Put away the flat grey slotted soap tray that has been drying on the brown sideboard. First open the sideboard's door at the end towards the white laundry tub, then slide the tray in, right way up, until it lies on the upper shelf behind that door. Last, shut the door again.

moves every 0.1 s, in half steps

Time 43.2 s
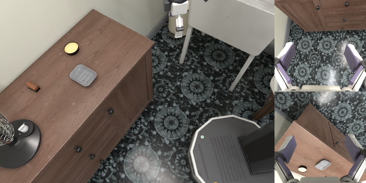C563 R524647389500600500512500401096e579560436 L473647212432568527557526578096e554543197

R504498499 L504498499
R497506492496496503500
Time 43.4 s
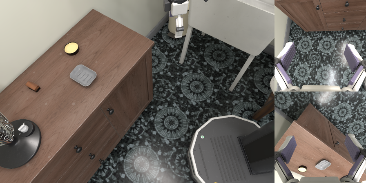C563 R524647389500600500512500401096e579560436 L473646212432568527557526578096e554543197

R488516480489490506500
R473532460479482510500 L502500498
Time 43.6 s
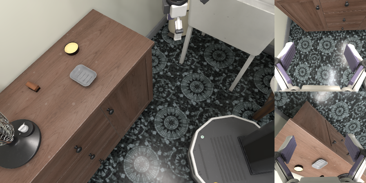C563 R522650386498600494517495402096e577560436 L473646212432569526557527578096e554543197

R457546443471472517500
R445556431464466527500
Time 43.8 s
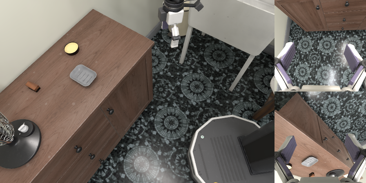C563 R517655380493598483528486405096e572558433 L473647212432569526557527578096e554543197

R436562424460462536500
R439554434464464539500
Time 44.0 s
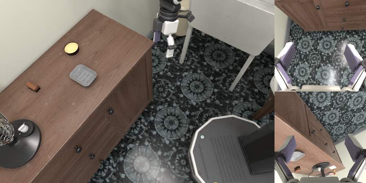C563 R510662372485594468543478412096e565559429 L473647212432569526557527578096e554543197

R452540450474472537500
R461530462480480536500
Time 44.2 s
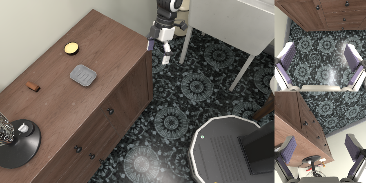C563 R505666367477589460553477419096e559560427 L473647212432569526557527578096e554543197

R463530464482482536500
R449540464486478547500
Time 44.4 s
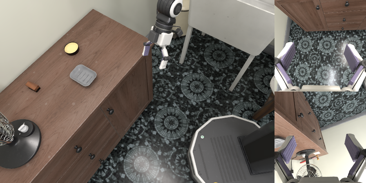C563 R502669365471584455559479422096e554562424 L473646212432569526557527578096e554543197

R435552465491476561500
R432562472504476570500
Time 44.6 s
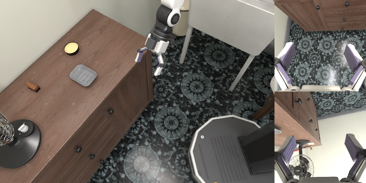C563 R493676360456573448572493430096e544566419 L473647212432569526557527578096e554543197

R435566479517478574500
R442572484533478573500
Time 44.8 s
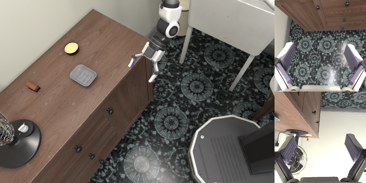C563 R486683358443564449576518437096e533572410 L473647212432569526557527578096e554543197

R452576484549480568500
R461580476565480555500
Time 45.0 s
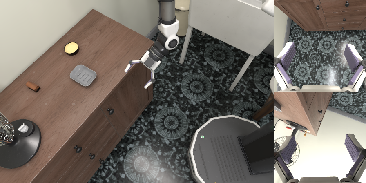C563 R481692357432559456573546449096e523580399 L473647212432569526557527578096e554543197

R468584467575482541500
R472582458580484526500
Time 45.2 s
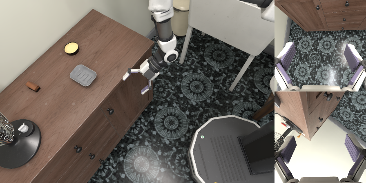C563 R478701353427561468569566469096e515588383 L473647212432569526557527578096e554543197

R477578451582486518484
R479576449584486513500
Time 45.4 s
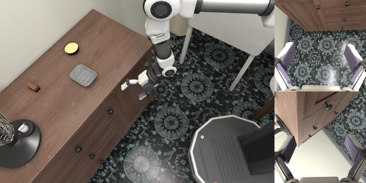C563 R475709348425564482566575494096e510594365 L473647211432569526557526578096e554543197

R477578451584488513471
R470580457582488516500
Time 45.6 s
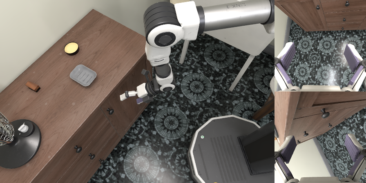C563 R472717343422563497561576520096e510602348 L473647211432569526557526578096e554543197

R461584464580490516500
R453582474567492512500
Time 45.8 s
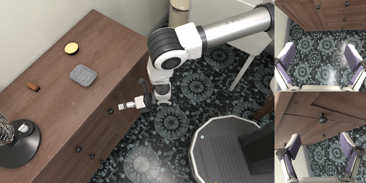C563 R467726340419558511556571543070e512613337 L473647211432568527557526578096e554543197

R450572483550492507500
R454552494531496505500
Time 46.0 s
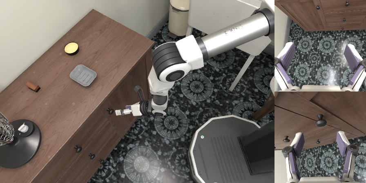C563 R461734338417554517553564555067e515624333 L473647211432568527557526578096e554543197

R464532502514498501500
R481512506
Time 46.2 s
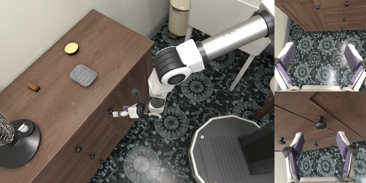C563 R459736338417553519553562557067e516630333 L473647211432568527557526578096e554543197

hold
hold
hold
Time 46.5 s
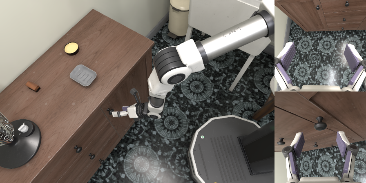C563 R458736339417553519553562558067e516630334 L473647211432568527557526578096e554543197

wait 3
R502498502
hold
hold
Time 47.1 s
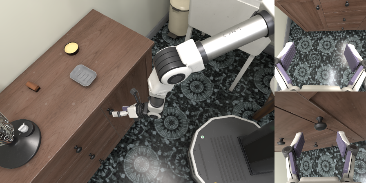C563 R458736339417553519553562558067e516630334 L473647211432568527557526578096e554543197

R487508504500500500496
R471518509500500500490
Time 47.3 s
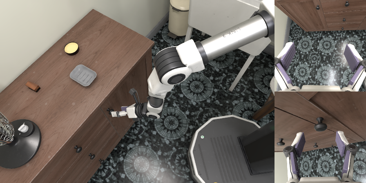C563 R456738339417553519553562558060e516631334 L473647211432568527557526578096e554543197

R459528511
R455530510500500502496
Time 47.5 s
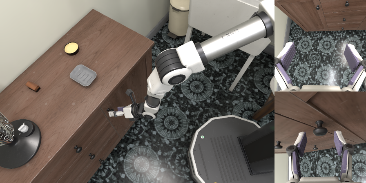C563 R451741340417553519553562558055e517635336 L473647211432568527557526578096e554543197

R459526509
R469518508
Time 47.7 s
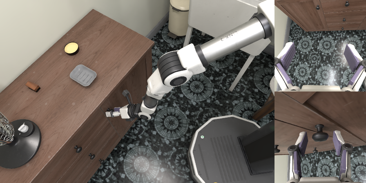C563 R446744341417552519553562558053e519641338 L473647211432568527557526578096e554543197

R485508505
R496502503
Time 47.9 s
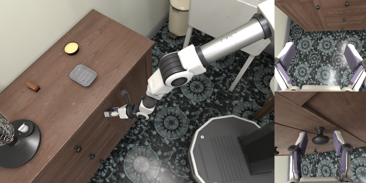C563 R445745341417552519553562558053e521644339 L473647211432568527557526578096e554543197

hold
R502498502498500500460
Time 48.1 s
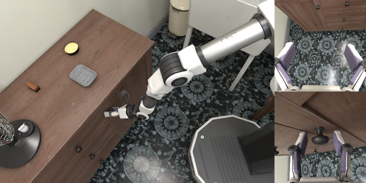C563 R445745341417552519553562558053e521644339 L473647211432568527557526578096e554543197

R502498502500500500460
R502498500500500500460
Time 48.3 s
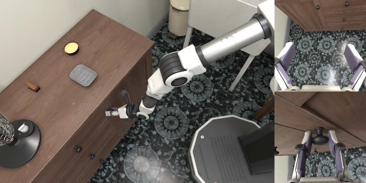C563 R445745342417552519553562558033e521644339 L473647211432568527557526578096e554543197

R502498500500500500467
hold
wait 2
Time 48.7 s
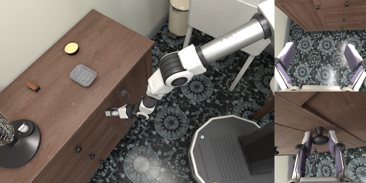C563 R445745342417552519552563558033e521644339 L473647211432568527557526578096e554543197

R511498494498496498500
R524498486498492498500
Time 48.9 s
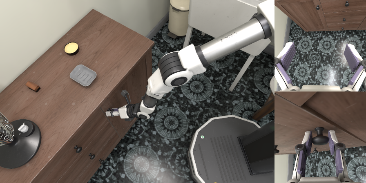C563 R446745341417552517551563558033e520643339 L473647211432569527557526578096e554543197

R539498477498488498500
R557498467498482498500
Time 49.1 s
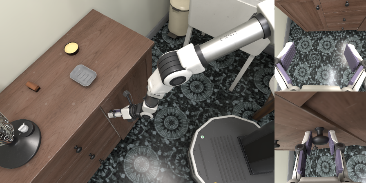C563 R450745338416552513548563561033e520642338 L473647212432569527557526578096e554543197

R580500457498476498500
R595500452496472499500
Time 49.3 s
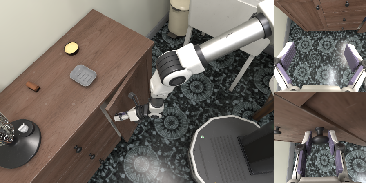C563 R459745334415552504541564565033e519639337 L473647211432569527557526578096e554543197

R604500455495470497500
R605500461495468495500
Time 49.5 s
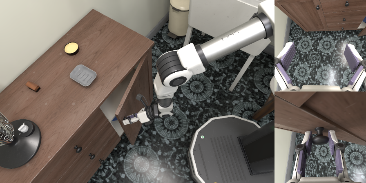C563 R470745329415552493534564569033e519638336 L473647211432568527557526578096e554543197

R606500469495468495500
R609500474495468495500
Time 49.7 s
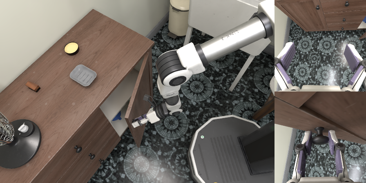C563 R482745326417553482525564572033e518638336 L473647211432569527557526578096e554543197

R612500480495468495500
R614500488495468495500
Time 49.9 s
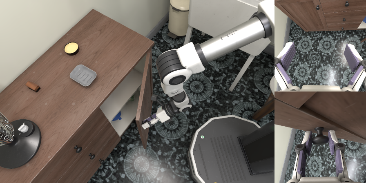C563 R493745324421554471517565574033e519639338 L473647212432569527557526578096e554543197

R615502494493466495500
R616502502495466495500
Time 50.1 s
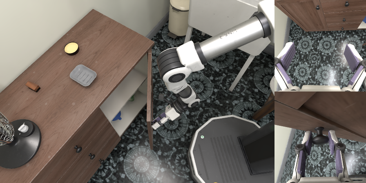C563 R505745324426554460508566575033e519641341 L473647211432568527557526578096e554543197

R615502508495468495500
R614502514495468495500
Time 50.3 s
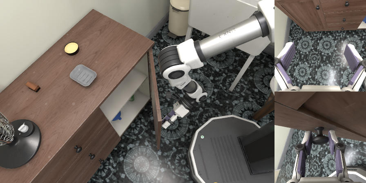C563 R514745324430554453501566575033e520644346 L473647211432568527557526578096e554543197

R616502522497468494500
R615502528497466494500
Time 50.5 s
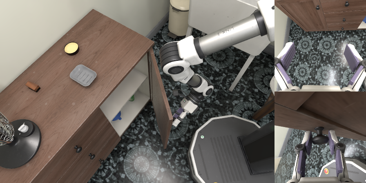C563 R529745327439554442490567573034e521648353 L473647212432568527557526578096e554543197

R614502536497466492500
R611502543499468492500
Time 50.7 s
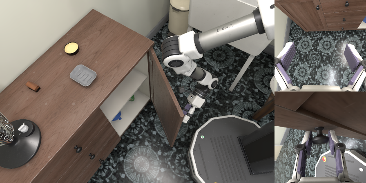C563 R540745331448554434482568571034e523651362 L473647212432568527557526578096e554543197

R607502550499468494500
R601502555499468494500
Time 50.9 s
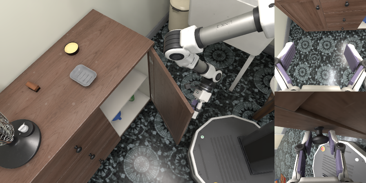C563 R551745337457554428474569568034e526653371 L473647211432568527557526578096e554543197

R591502557499472494500
R574502552501478494500
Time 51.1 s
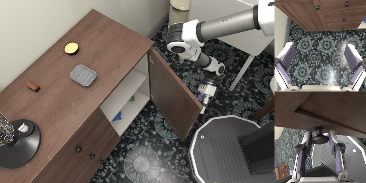C563 R560745342466554423468570564034e529654380 L473647212432568527557526578096e554543197

R552502539501484494500
R534502529501490496500
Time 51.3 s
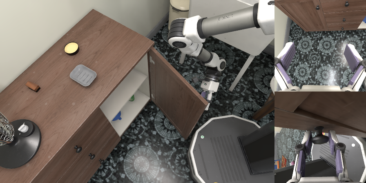C563 R565745346471555421465570562034e531654386 L473647212432568527557526578096e554543197

R519502515
R507500507502500498500
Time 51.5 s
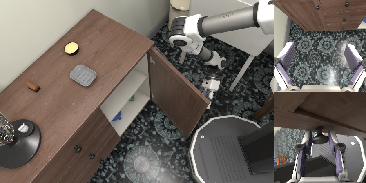C563 R566745347472555421464570561034e532655388 L473647212432568527557526578096e554543197

hold
hold
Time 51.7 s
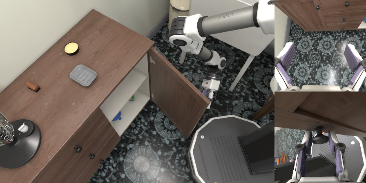C563 R566745347472555421464570561034e532654388 L473647212432569527557526578096e554543197

R500500502502502498533
hold
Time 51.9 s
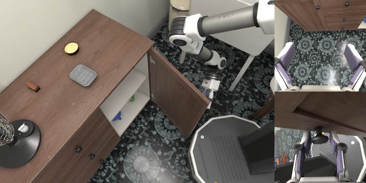C563 R566745347472555421465570562047e532654388 L473647212432568527557526578096e554543197

hold
R502500500
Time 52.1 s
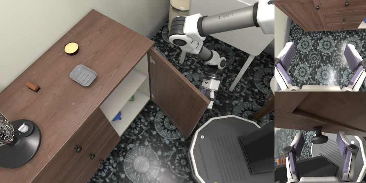C563 R566745347472555421465570562067e532654389 L473647212432569527557526578096e554543197

R502498502
R507486515501500496500
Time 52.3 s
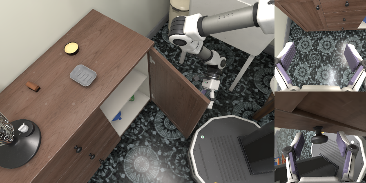C563 R566745348473556422465570562067e532654389 L473647212432569527557526578096e554543197

R511466528502500487500
R514436534499500470500
